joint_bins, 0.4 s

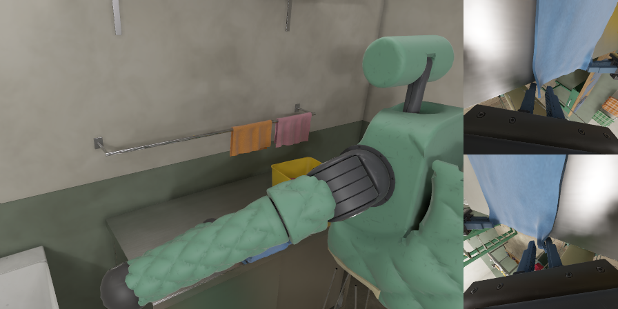R joints 43 57 -84 122 80 -43 48, 492 -103 27, -13 65 -75, 2 -75 -66, 20. L joints 47 55 -84 116 94 -53 28, 518 119 27, -29 -60 -74, -21 -72 66, 20. Torso joints 921. Base. Camera -270 881 948, 70 -59 -40, -64 -77 3

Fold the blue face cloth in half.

127 139 129 131 133 127 116 54 128 134 130 128 131 124 119 55 128 128 128 128
